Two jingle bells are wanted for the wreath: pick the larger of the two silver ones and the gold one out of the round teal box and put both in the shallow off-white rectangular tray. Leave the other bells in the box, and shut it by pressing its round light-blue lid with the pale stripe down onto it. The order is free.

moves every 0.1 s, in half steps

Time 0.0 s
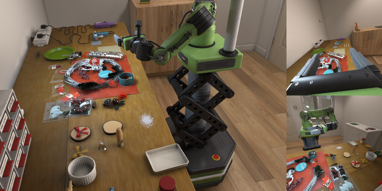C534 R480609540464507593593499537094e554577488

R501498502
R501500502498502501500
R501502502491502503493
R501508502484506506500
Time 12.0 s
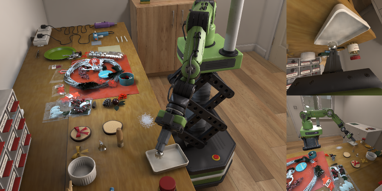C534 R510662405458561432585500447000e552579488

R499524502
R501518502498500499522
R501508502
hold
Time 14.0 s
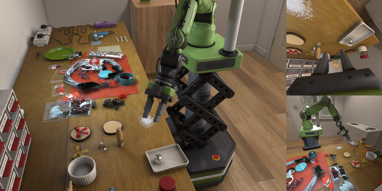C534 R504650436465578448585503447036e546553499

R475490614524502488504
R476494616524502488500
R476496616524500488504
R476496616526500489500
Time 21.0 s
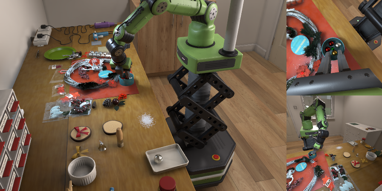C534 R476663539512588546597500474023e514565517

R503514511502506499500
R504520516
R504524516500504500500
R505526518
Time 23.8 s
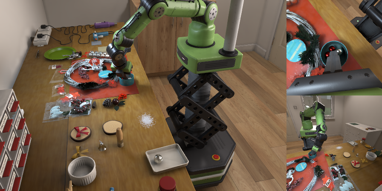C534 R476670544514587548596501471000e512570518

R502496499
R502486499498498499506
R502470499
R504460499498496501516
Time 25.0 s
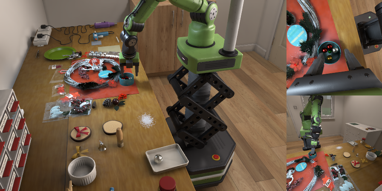C534 R481664543495596526600503508068e519553521

R510498501485482500500
R506498500490488499500
R504498501
hold
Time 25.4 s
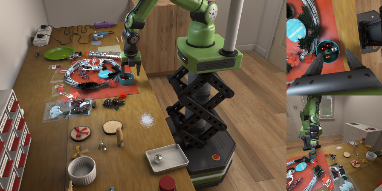C534 R482664543494598520599503516068e518550523

hold
R499498502496502501487
R499498504488504499474
R497496503480508496500
R494496505472512496461
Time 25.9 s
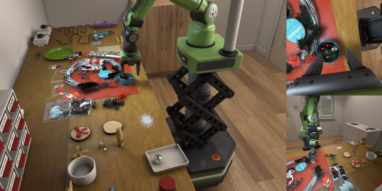C534 R482664543495599513599503512068e516549528

R493494504468516497500
R494494507463516497460
R493496504463516499500
R493496504463516499500
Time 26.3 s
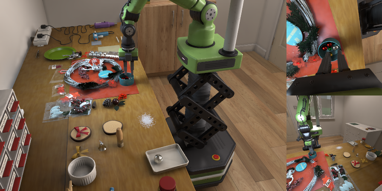C534 R480663544497599489600503501018e510548542

R493496504463516499500
R494494505463514499500
R494496505462514501500
R493496504462516503500
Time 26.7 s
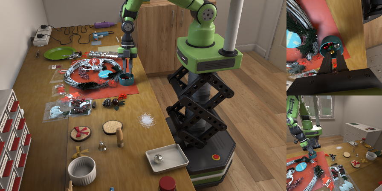C534 R478663544495593464599501489018e505551557

R493496504463516506500e480532575
R493498502465514504500
R494510492476510503500
R494524484484506504500
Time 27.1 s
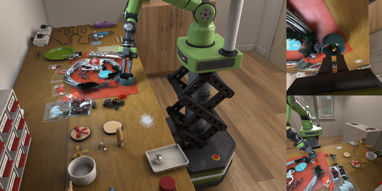C534 R476663544488583445598500480018e501557570

R496526478
R496522484
R499512489
R501506496
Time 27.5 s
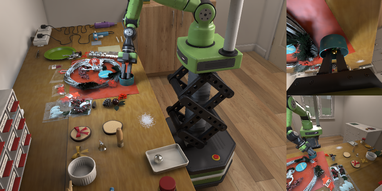C534 R475668540487581443598501479018e499563571

R504500501
R502498507
R503498509
R503498511
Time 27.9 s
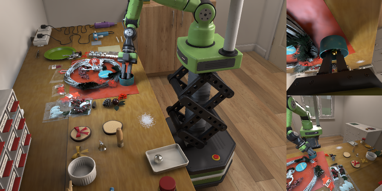C534 R476669541487581443598501479018e499563571

R505498512
R505498512
R503496505502500499500
R500492500507500498500
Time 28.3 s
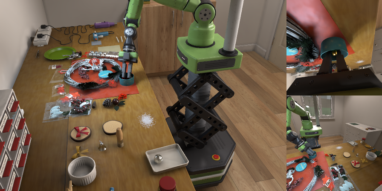C534 R476668543487581443598500478018e499563572

R501492496516500496500
R503496497525500495503
R501500496531500493500
R501500498534500491504
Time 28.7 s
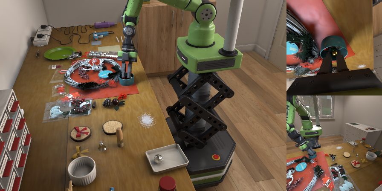C534 R476668542490589456598500478018e501557562

R501498498536500492500
R502498501535500494500
R502498501535500494500
R502498501536500492503
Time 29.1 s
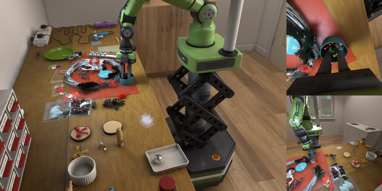C534 R476668542495598479598501478022e505553547

R502498499534500491500
R500498500529500494500
R500498500522500496500
R502498501516500496500
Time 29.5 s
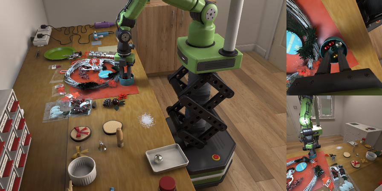C534 R476668542500600500598500478025e508554536

hold
hold
hold
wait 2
R502500501
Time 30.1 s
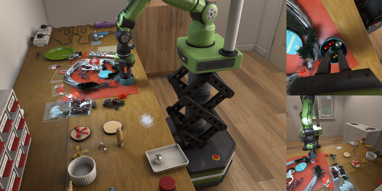C534 R476668541501600503598500478025e509554535

hold
hold
hold
R501500502498500501500
R500504500493500502500
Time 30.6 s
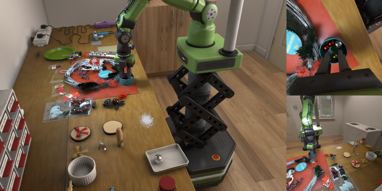C534 R476669541500600502598501478025e509554535

R500508500
R502510501
R502512501
R502512501
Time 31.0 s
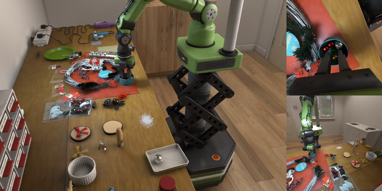C534 R476671541500600500598500478025e507556536

R502510501
R501510502
hold
hold
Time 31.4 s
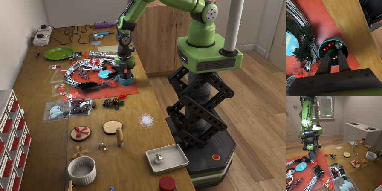C534 R476671541499600500598501478025e507557535

hold
hold
R501502502
R501496502
R501496504498506499500
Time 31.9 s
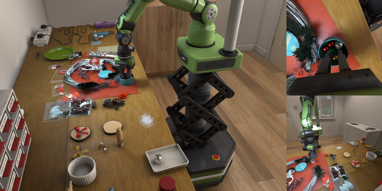C534 R476671541499600501598501478025e507556535

R503496505498512499500
R504498507500516500500
R503498505500514500500e501502496
R503498505
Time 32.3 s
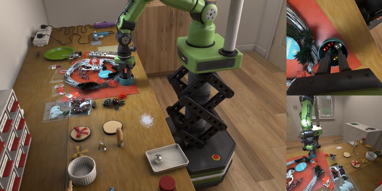C534 R476671542499600500595501469025e507556536

R501498502500500500500
R501498498500488500500
R499500496500480500500
R501502496500484500500
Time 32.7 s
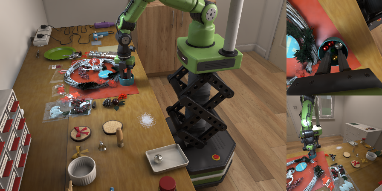C534 R476671541499600500597501476025e508557535

R500504500
R502504501
R501504502
hold
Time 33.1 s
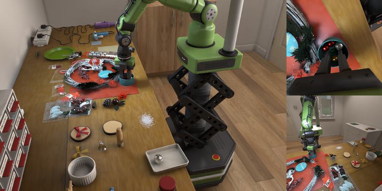C534 R476672541500600500598501479025e507558535

hold
hold
R500498500
R501498498500500500497
hold
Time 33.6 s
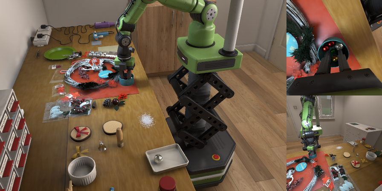C534 R476673541500600500598501478025e507558535

R500498500500500500496
hold
hold
hold
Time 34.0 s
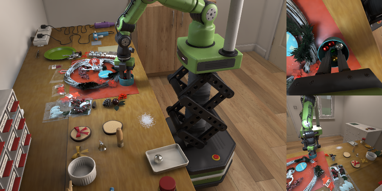C534 R476673541500600501598500478023e507558534

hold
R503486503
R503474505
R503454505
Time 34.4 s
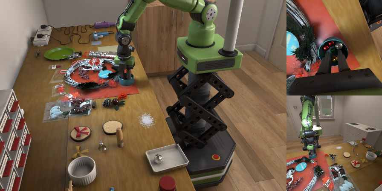C534 R476670541500600501598501478023e508556535

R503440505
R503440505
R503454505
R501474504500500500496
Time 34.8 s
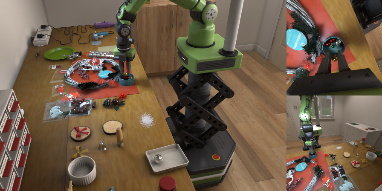C534 R476660542499600501598501478023e512548536

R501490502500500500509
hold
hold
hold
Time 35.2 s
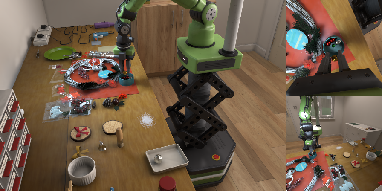C534 R476659542499600501598501478023e513547537

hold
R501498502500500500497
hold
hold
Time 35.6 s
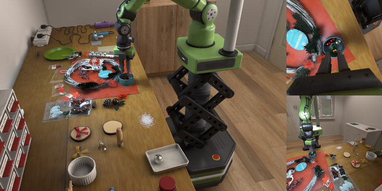C534 R476659542500600501598501478022e513547537

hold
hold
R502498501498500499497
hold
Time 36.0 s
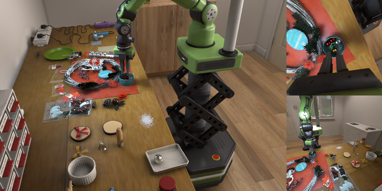C534 R476659542500600500598500478016e513547537

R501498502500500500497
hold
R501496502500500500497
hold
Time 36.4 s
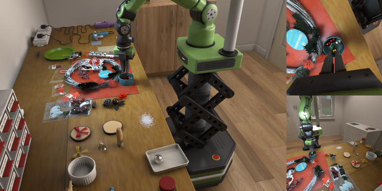C534 R476659542500600500598500478010e513547537

R499498502500500500497
hold
R502500501500500500520
R502506501499502502500
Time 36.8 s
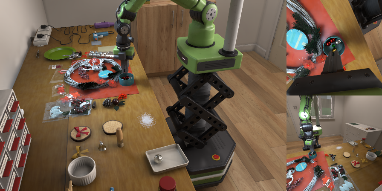C534 R476659542500600501598500478007e512547537

R502518501498504499500
R501528498498506499500
R499532498498508499500
R499530498
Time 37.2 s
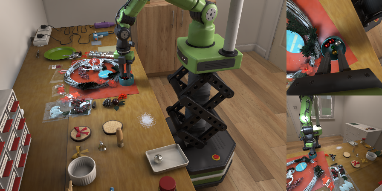C534 R476664541500600500597500475025e510551536

R501526498500504500500
R501522498
R501520498
R500516500
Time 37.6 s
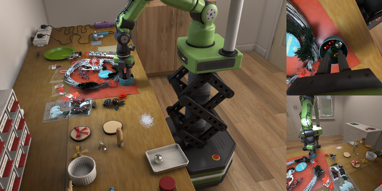C534 R475670540500600500596500473025e508556536

R502512501
R502512501
R502510501
hold
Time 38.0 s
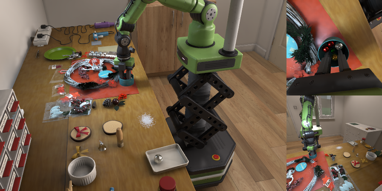C534 R475673540500600500596500473025e507558535

R501502502
hold
R501498502
hold
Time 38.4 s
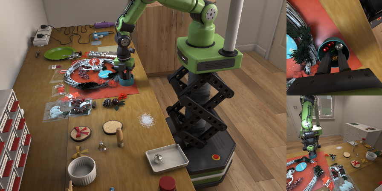C534 R475673540500600500596500473025e507558535

R501496502500500500497
R501498502500500500496
hold
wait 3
R501486502
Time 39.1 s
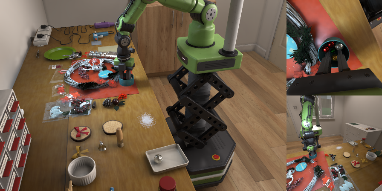C534 R475673540500600500596500473023e507558535

R503474503
R503454505
R503440505
R501440502
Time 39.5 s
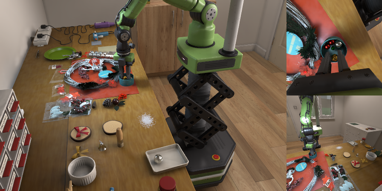C534 R476665541500600500596500473023e510552537

R501454502
R501474502
hold
hold
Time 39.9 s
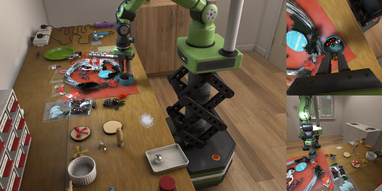C534 R476659541500600500596500473023e512547537

hold
R504494493502496501500
R508490481504490501500
R515486463506480500500
R519484449509472498500
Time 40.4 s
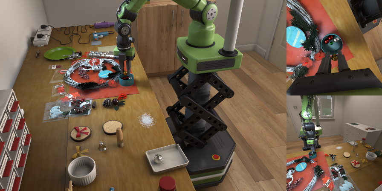C534 R477658537500600502598500480023e514546534

R523484438511468497500
R524486434513466500500
R527488431513464500500
R527490431514464502500
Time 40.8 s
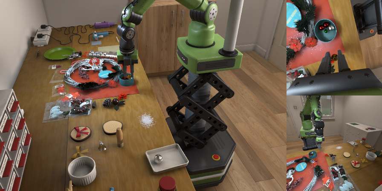C534 R482655523500599511600500504023e522546523

R524492432514464502500
R526494433512464501500
R526496433512464503500
R526496433512464503500
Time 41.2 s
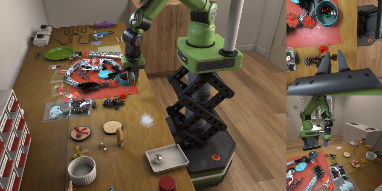C534 R487654509494598519596500530023e531548513

R524496432513464506500
R524496432513464506500
R526498433510464507500
R526496435510464507500
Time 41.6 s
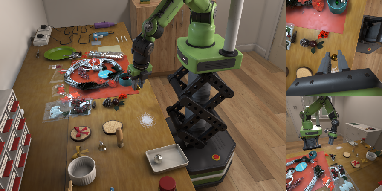C534 R492654494484596525585500553023e541551503

R526496435510464507500
R525496430510464509500
R525498430507464511500
R526498433507464511500
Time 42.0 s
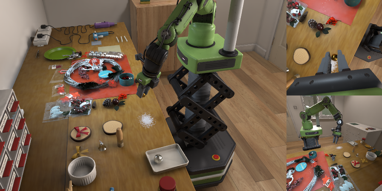C534 R497654480472592526568500573023e551556496

R526500435507464511500
R526500433507464511500
R524500432507464511500
R524498432507464512500
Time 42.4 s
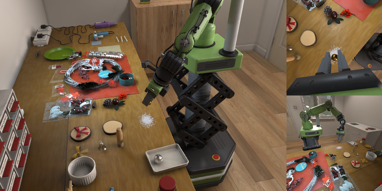C534 R502654466459589522547500588023e561562491

R526500433505462512500
R526500433502462513500
R524500432502464513500
R524500432502464513500
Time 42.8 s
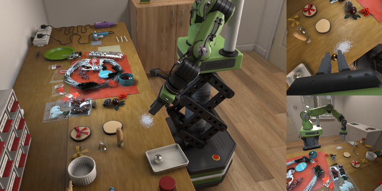C534 R507655451447584513523500597023e571569487

R524502432500464513500
R526502433500464513500
R526502433500464513500
R526502433498464514500
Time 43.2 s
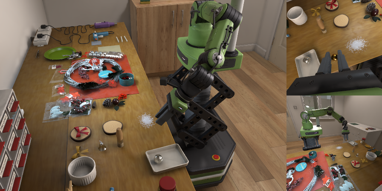C534 R513656437438579499497499600023e578576486

R524504434498464514500
R524508432496462513500
R524514432497462512500
R526522435495464511500
